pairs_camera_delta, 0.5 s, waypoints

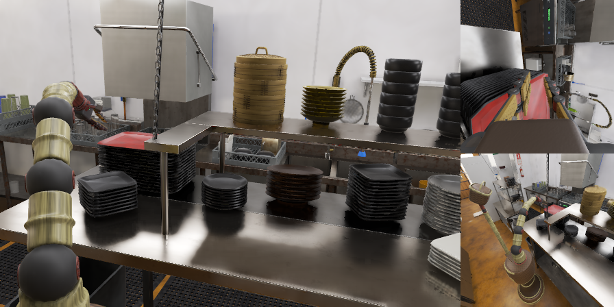R -578 -136 1718, 19 37 91, 20 -92 33, 28. Camera 643, 4 -96 -28

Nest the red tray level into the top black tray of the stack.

position x=+18 y=-21 z=-105 rotation rx=-11.2 ry=-1.3 rz=+2.7
